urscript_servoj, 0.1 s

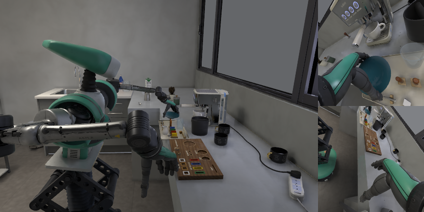R joints 70 116 -57 113 136 -74 -63, 330 -422 1042, 0 0 -100, 51 86 0, 96, tips 15 -12 123, 21 106 124, 4 106 125, -13 107 122, -28 104 102. L joints 18 94 -19 93 69 -50 41, 501 575 927, 1 1 -100, -87 -49 -2, 96, tips 15 20 119, 21 -115 120, 4 -111 123, -12 -108 121, -28 -104 103. Torso joints 234. Base. Camera 306 -933 1395, 6 97 -25, 100 -7 1
servoj([1.2227, 2.0285, -0.9906, 1.9694, 2.3813, -1.2966, -1.0992]) # right
rq_move(0) # right
set_thumb([0.015, -0.012, 0.123]) # right
set_index([0.021, 0.106, 0.124]) # right
set_middle([0.004, 0.106, 0.125]) # right
set_ring([-0.013, 0.107, 0.122]) # right
set_little([-0.028, 0.104, 0.102]) # right
servoj([0.3149, 1.6420, -0.3234, 1.6197, 1.2101, -0.8792, 0.7179]) # left
rq_move(0) # left
set_thumb([0.015, 0.020, 0.119]) # left
set_index([0.021, -0.115, 0.120]) # left
set_middle([0.004, -0.111, 0.123]) # left
set_ring([-0.012, -0.108, 0.121]) # left
set_little([-0.028, -0.104, 0.103]) # left
set_torso([0.234])
set_base([0.000, 0.000, 0.0000])

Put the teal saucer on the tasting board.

servoj([0.3528, 1.8423, -0.4299, 1.7495, 1.3253, -0.8112, 0.8146]) # left
set_thumb([0.013, 0.012, 0.121]) # left
set_index([0.021, -0.102, 0.124]) # left
set_middle([0.005, -0.105, 0.124]) # left
set_ring([-0.012, -0.105, 0.122]) # left
set_base([0.000, 0.000, -0.0003])
